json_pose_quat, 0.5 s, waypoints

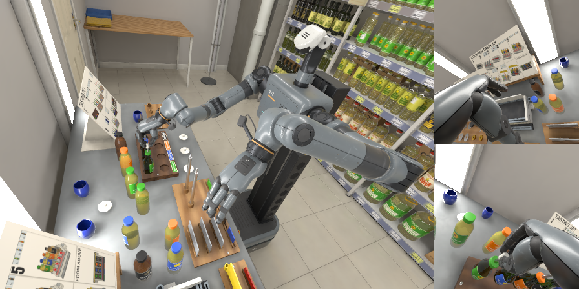R 691 -63 197, 0 0 -100, 96 -27 0, 5, tips 17 36 123, 24 58 125, 6 57 125, -13 42 57. L 558 378 378, 0 0 -100, -91 -42 0, 96, tips 17 13 122, 29 -106 123, 6 -107 125, -18 -107 121. Base. Camera 769 637 815, -39 -66 -64, -91 37 17
{"right": {"position": [0.691, -0.063, 0.197], "rotation": [0.001, 0.798, 0.603, 0.001], "gripper": 0.005, "thumb": [0.017, 0.036, 0.123], "index": [0.024, 0.058, 0.125], "middle": [0.006, 0.057, 0.125], "ring": [-0.013, 0.042, 0.057]}, "left": {"position": [0.558, 0.378, 0.378], "rotation": [0.000, -0.842, 0.539, -0.001], "gripper": 0.096, "thumb": [0.017, 0.013, 0.122], "index": [0.029, -0.106, 0.123], "middle": [0.006, -0.107, 0.125], "ring": [-0.018, -0.107, 0.121]}, "base": [0.000, 0.000, 0.000]}

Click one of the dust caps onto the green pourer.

{"right": {"position": [0.691, -0.062, 0.182], "gripper": 0.000, "thumb": [0.020, 0.055, 0.116], "index": [0.023, 0.047, 0.121], "middle": [0.006, 0.049, 0.121]}, "left": {"position": [0.558, 0.377, 0.378]}}
